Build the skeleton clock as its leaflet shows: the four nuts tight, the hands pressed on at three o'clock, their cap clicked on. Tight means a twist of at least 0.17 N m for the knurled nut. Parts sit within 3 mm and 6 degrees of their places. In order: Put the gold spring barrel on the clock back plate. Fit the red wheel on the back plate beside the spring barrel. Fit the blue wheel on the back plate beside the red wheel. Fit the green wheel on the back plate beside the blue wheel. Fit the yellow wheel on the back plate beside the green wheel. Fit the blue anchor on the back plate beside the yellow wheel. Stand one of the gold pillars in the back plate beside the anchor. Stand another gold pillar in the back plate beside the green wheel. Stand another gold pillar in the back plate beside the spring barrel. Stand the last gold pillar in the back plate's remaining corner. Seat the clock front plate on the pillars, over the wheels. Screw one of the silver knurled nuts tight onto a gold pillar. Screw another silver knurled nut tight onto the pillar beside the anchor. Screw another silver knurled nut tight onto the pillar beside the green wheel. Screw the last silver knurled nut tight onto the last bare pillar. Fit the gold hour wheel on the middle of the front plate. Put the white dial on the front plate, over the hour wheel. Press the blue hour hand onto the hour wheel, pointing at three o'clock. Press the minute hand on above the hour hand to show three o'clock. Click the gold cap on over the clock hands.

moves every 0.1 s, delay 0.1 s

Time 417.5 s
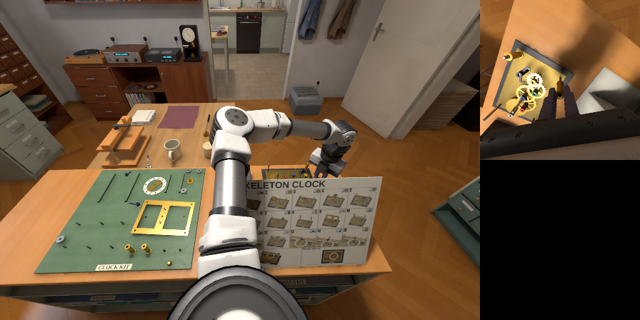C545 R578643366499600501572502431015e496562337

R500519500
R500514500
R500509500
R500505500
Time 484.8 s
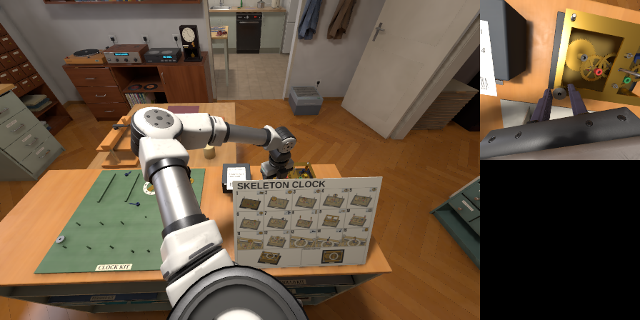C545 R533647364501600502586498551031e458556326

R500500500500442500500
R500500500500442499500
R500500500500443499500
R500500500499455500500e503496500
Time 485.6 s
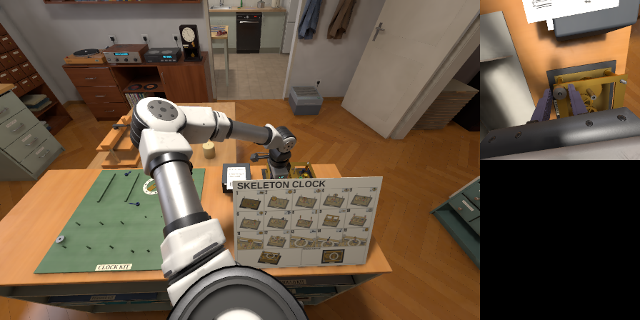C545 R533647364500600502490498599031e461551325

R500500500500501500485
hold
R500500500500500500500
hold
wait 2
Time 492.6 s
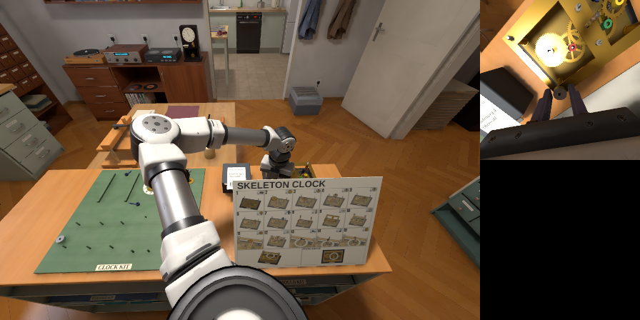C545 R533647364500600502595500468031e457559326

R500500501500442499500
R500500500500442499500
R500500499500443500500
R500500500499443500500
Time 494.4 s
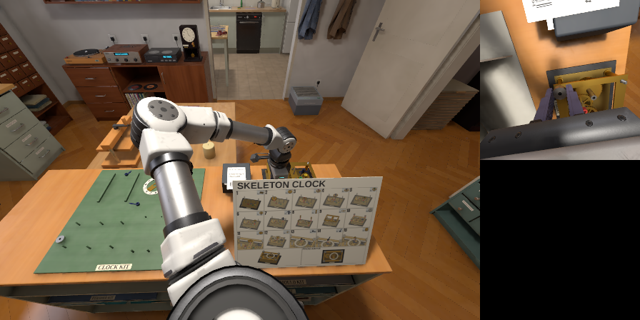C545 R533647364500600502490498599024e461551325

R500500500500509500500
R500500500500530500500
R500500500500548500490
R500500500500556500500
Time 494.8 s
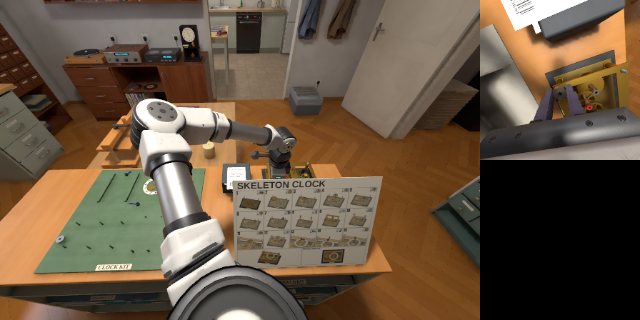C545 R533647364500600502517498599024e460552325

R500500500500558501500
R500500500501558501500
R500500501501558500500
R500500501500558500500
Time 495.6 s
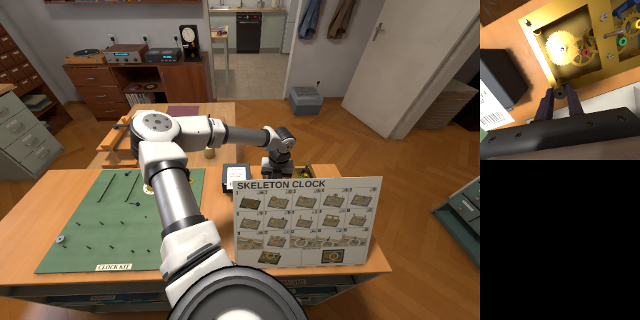C545 R533648364500600502597500477024e457558326

R501500501501558500500
R501500501500558500500
R501500501500558501500
R501500501501558501500
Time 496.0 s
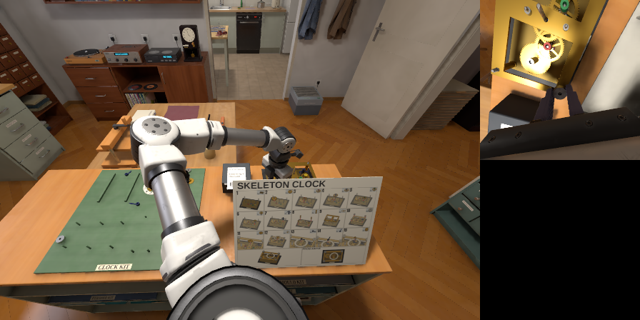C545 R533648364500600502549501413024e456561326

R501500501501558500500
R501500501501558500500
R501500501501558500500
R501500500501558500500
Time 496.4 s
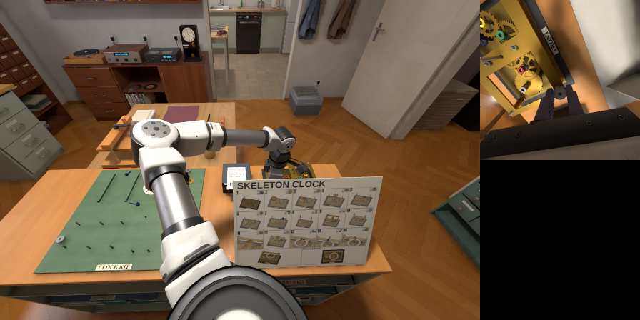C545 R533648364500600502469502405024e456563326

R501500500501558500500
R501500500501558500500
R501500500501558501500
R501500500501558501500
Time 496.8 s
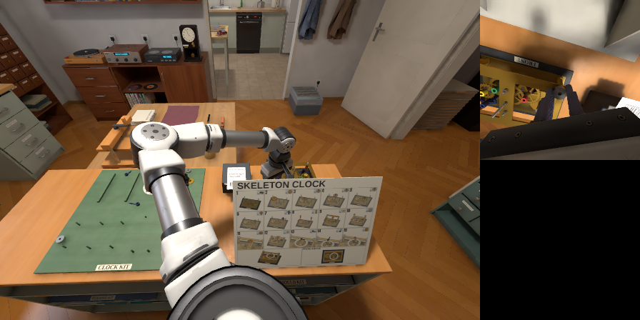C545 R533648364500600502409501458024e455564326

R501500500500558501500
R501500500500557500500
R500500500500557501500
R500500500501558501500
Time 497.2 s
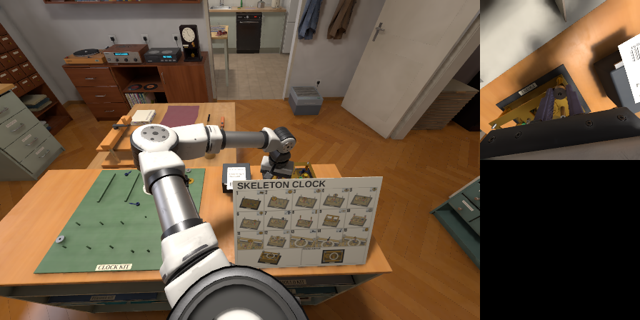C545 R533648364500600502412499547024e455566326

R500500500501550500500
R500500500500528500500
hold
R500500500500501500500
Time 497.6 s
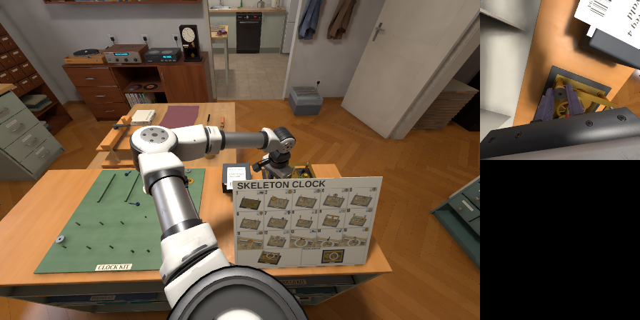C545 R533648364500600502441499581024e454567325

hold
R500500500500500500510
R500500500500500500508
hold
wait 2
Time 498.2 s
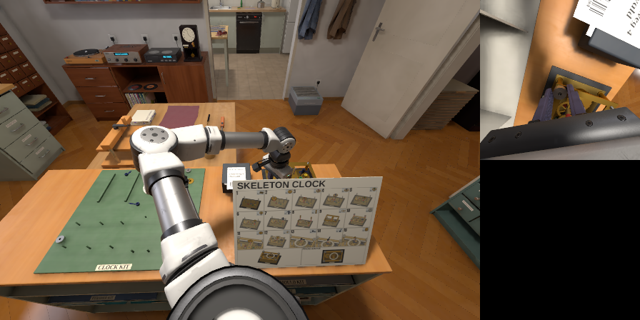C545 R533648364501600502442499581032e454567325

hold
R500500500500492500500
R500500500500471500500
R500500500500452500500
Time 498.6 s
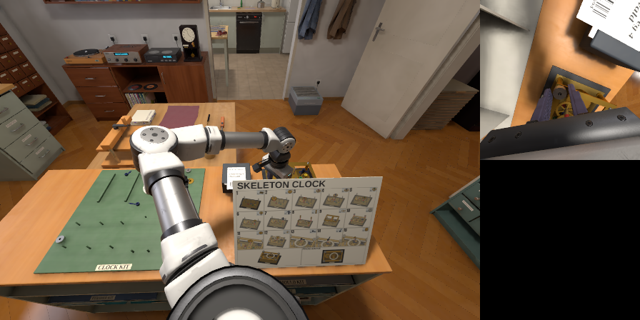C545 R533648364500600502435499576032e454566325

R500500500499443499500
R500500500499442499500
R500500501499442499500
R500500500500442500500
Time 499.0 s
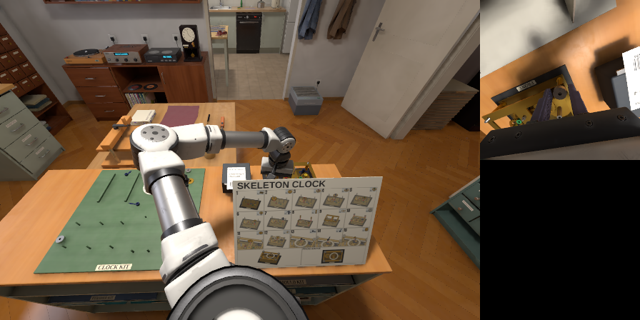C545 R533648364500600502400500507032e455565325

R500500500500442500500
R500500500500443499500
R500500500500443499500
R500500500499442499500
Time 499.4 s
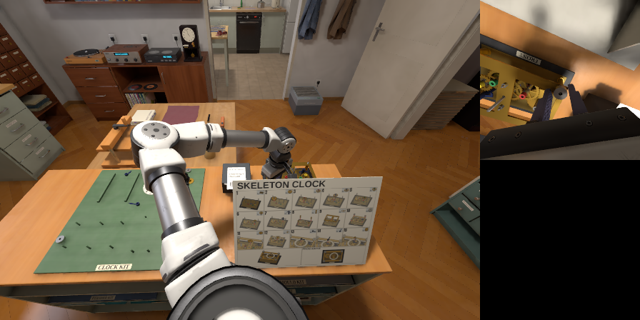C545 R533648365500600503427502432032e455564326

R500500500499442499500e500500500
R500500500500442499500
R500500500500442499500
R500500500499442499500
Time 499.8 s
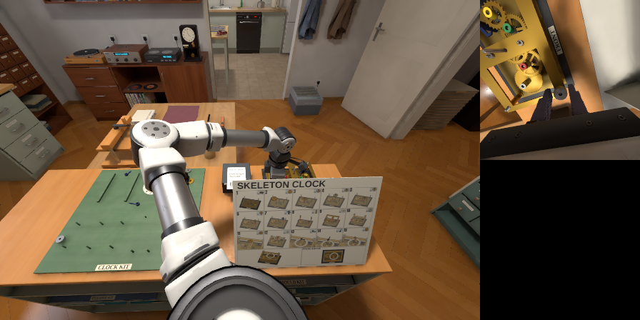C545 R533648364500600503511502401032e456562326

R500500500499443499500
R500500500500443500500
R500500500500442500500
R500500499500442499500
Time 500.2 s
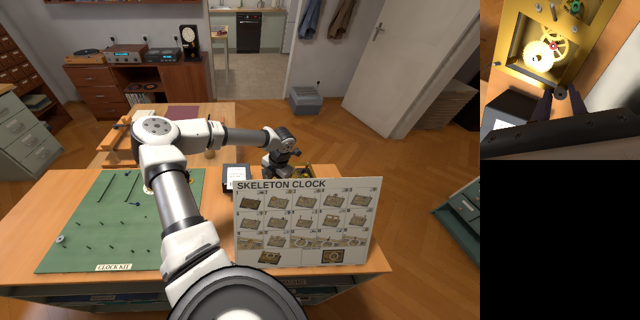C545 R533648365500600502574502432032e456561326

R500500499499442499500
R500500500499442499500
R501500501500442500500
R500500500500443500500
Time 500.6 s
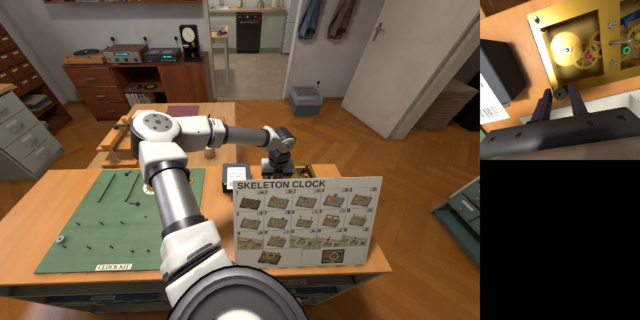C545 R533648364501600502600499509032e457558326

R500500499500443499500
R500500500499442499500
R500500500499442499500e502496500
R500500500499442500500
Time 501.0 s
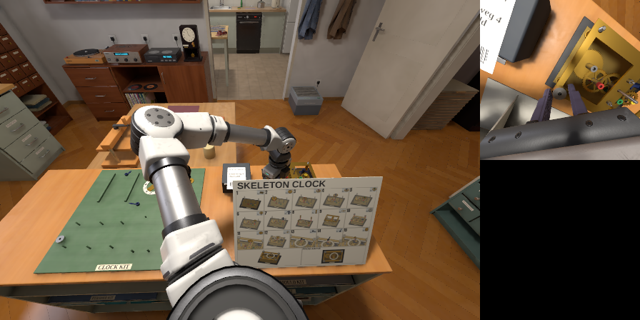C545 R534648364501600502553498585032e459555326

R500501500500442500500
R500500500500451500500
R500500500500472500500
hold
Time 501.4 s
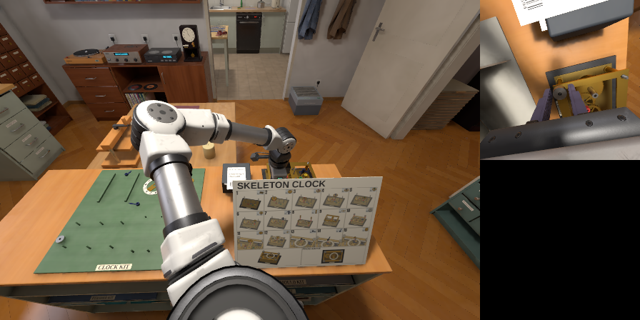C545 R533648364500600502493498600032e460552326

hold
R500500500500500500469
hold
hold
hold
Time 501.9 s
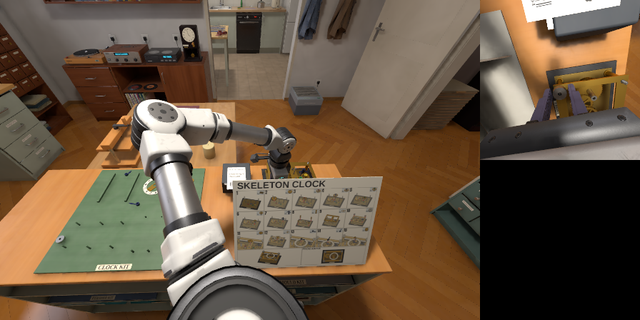C545 R533648364500600502490498599028e460552326

R500500500500502500500
R500500500500519500500
R500500500500540500500
R500500500500553500500
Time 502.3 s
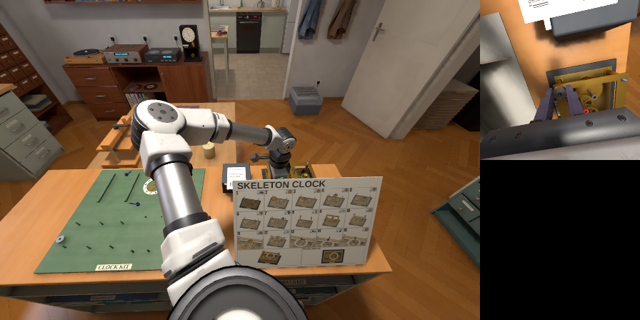C545 R533648364500600502499498600024e460552326

R500500500500556501500
R498500501501557501500
R498500502501557500500
R499500502501557500500
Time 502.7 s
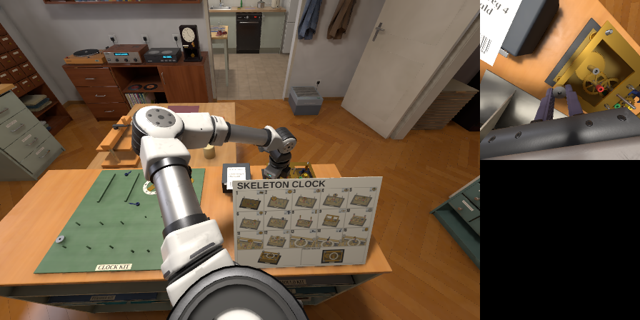C545 R534648364500600501569499572023e459556326

R499500503502557500500
R500500503502557500500
R500500503502556500500
R500500503501556500500
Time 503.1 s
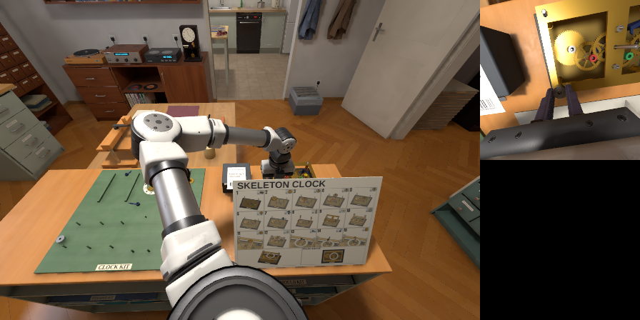C545 R533648364500600501600500499022e457559326

R501500503501557500500
R502500503501557500500
R502500503501557500500
R502500503501557500500
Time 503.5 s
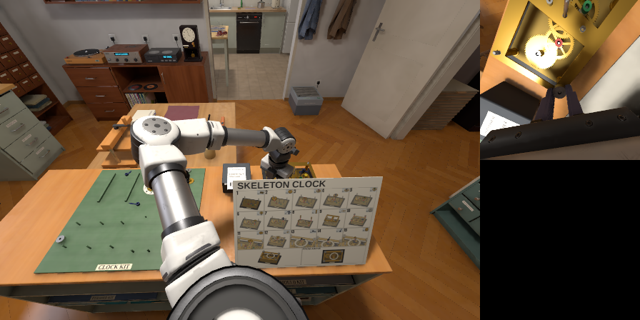C545 R533648364500600501569501428022e456561326

R503500502501558500500
R503500502501557499500
R503500501501556499500
R503500501501547499500
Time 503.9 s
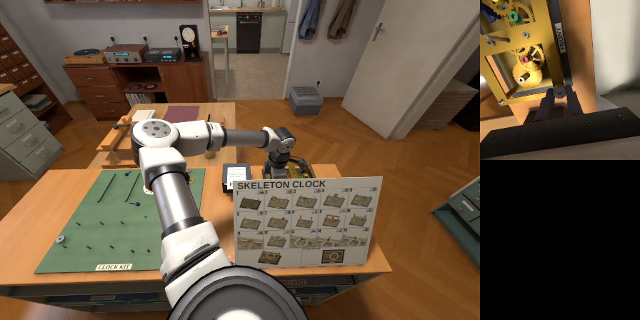C545 R533648364499600501485501401022e456563326

R503500500501535499500
R503500500501527500500
R503500499501524500500
R503500499500517499500
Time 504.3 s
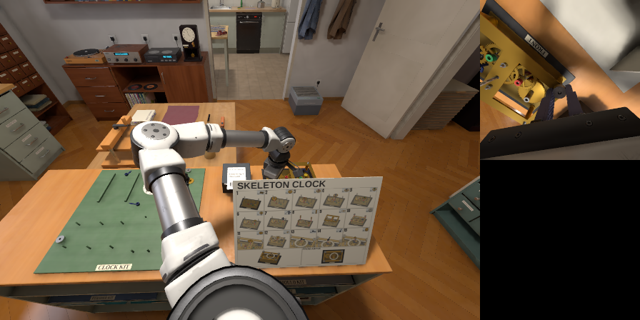C545 R533648365499600502440501420022e455564326

hold
hold
R503500499500500499500
R503500499500501499500
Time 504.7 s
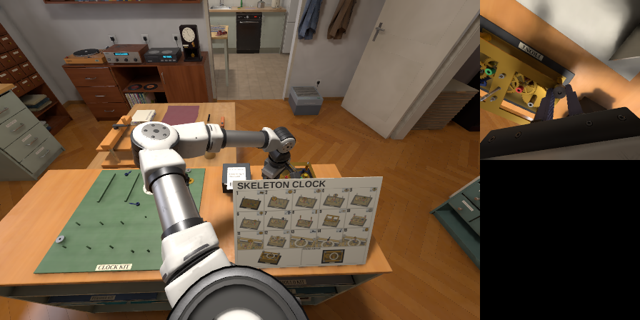C545 R533648365499600502432501427022e455564326

R503500499500510499500
R503500499500522499500
R502500499500529500500
R500500500500498500500
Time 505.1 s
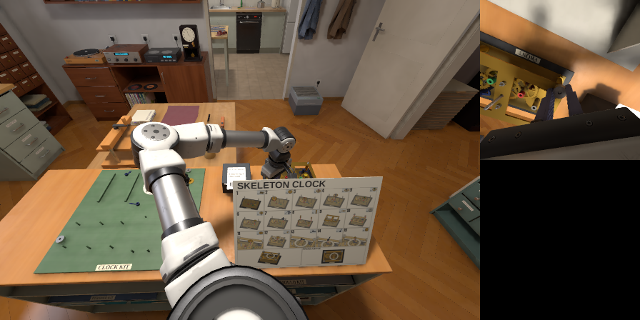C545 R533648365500600502416501446022e455565326

hold
hold
hold
hold
R500500500500507500500
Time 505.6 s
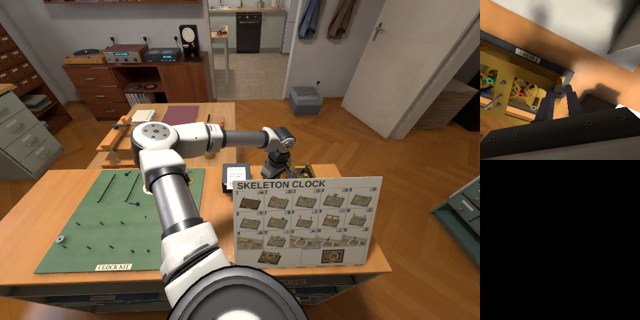C545 R533648365499600502423501436022e455564326

R500500500500514500500
R500500500500512500500
hold
hold
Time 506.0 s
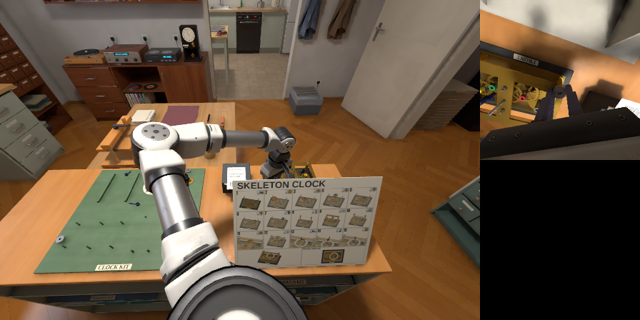C545 R533648365500600502415501447022e455565326

R500500500500501500511
hold
hold
hold
hold
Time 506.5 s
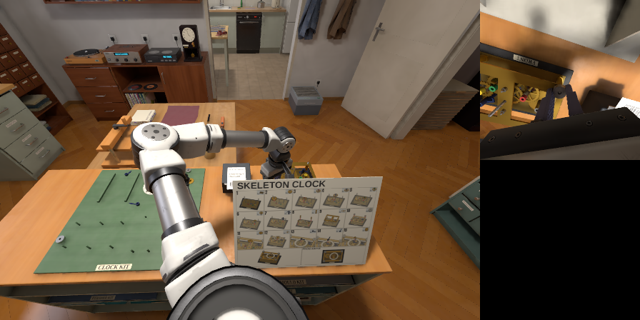C545 R533648365500600502415501447028e455565326

hold
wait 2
R500488500500499500504
R497476499500498500500
R484469499500493500500
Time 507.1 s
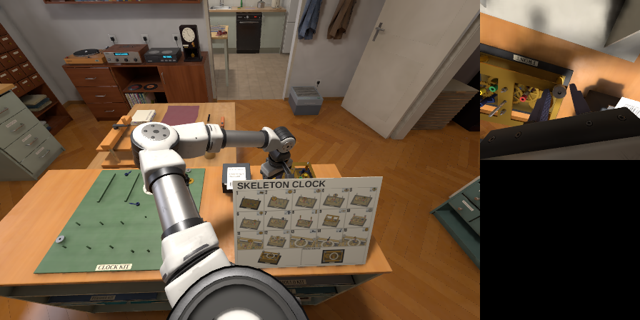C545 R533647365500600502415501447037e455564325

R469473499500488500500
R456484500499484500500
R450496500499484500500
R447503500499484500500
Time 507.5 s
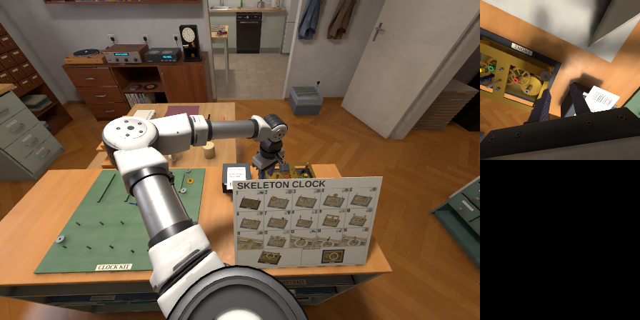C545 R522636364499600502424501435037e447557318

R446505500500484500500
R446505500500484500500
R446504501500484500500
R446504501499483500500
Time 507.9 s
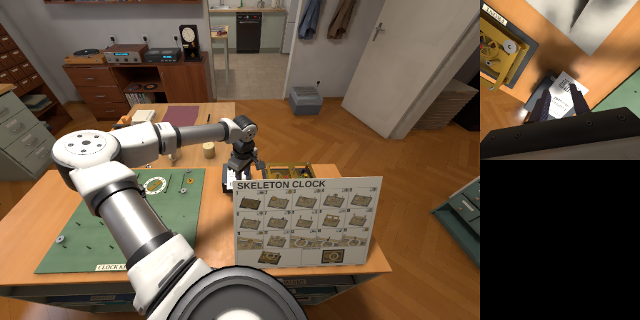C545 R500638364500600501441501419037e434557306

R447505500499483500500
R447505500500484500500
R447504500500484500500
R446504500500484500500
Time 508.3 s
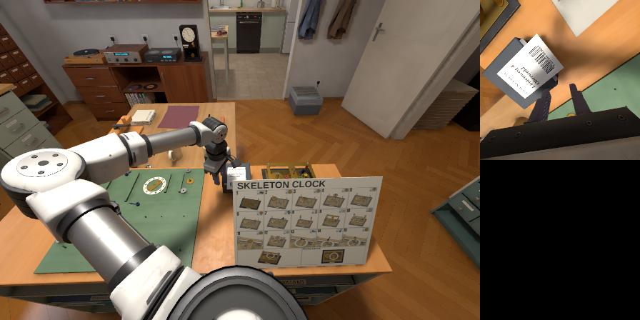C545 R477639364500600501462501408037e425557294

R446505500499484500500
R447505501499484500500
R449506501500484500500
R456512500500486500500
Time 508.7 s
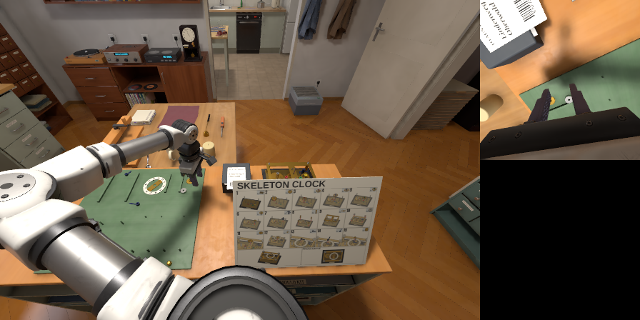C545 R455641364500600500484500401037e419558285

R465519500500488500500
R479521500500490501500
R490518501500493501500
R497512500500496500500
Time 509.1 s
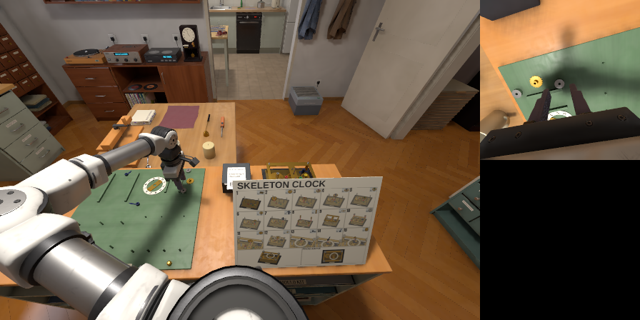C545 R440648364500600500502500400037e417562281

R498506500
R499502500
hold
hold
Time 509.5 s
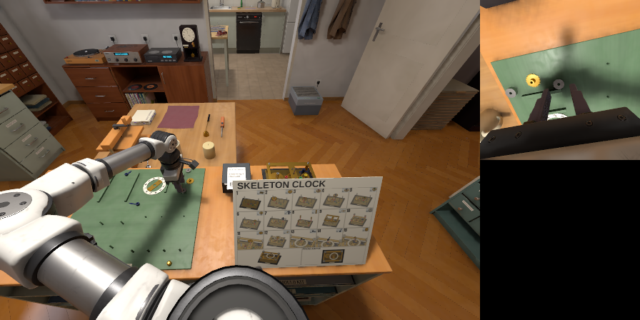C545 R439651364500600500506500400037e417564281

hold
hold
R500512501500501500500
R501522502
R501525502500501500500
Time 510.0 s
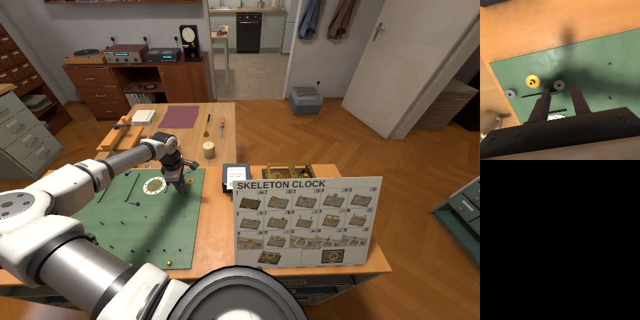C545 R439654365500600500505500400037e417565282

R500519501
R500511500
hold
hold
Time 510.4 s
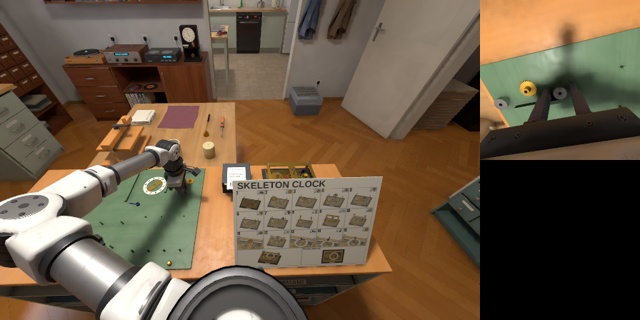C545 R439661365500600500504500400037e417570284

hold
R500500500500500500463
hold
R500500500
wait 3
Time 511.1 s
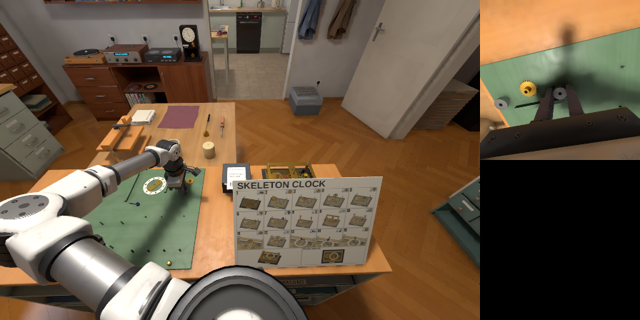C545 R439661365500600500504500400023e417570284

hold
hold
R500487500500499500500
R501473500500497500500
R508460502500492500500
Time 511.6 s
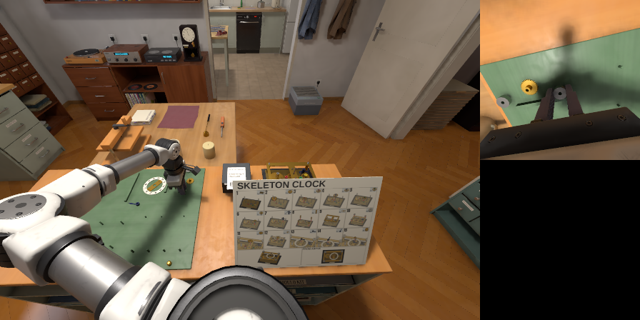C545 R439657365500600500505500400022e417569283

R517456503500486500500
R530461506499482500500
R541471509499481500500
R550483511499481500500
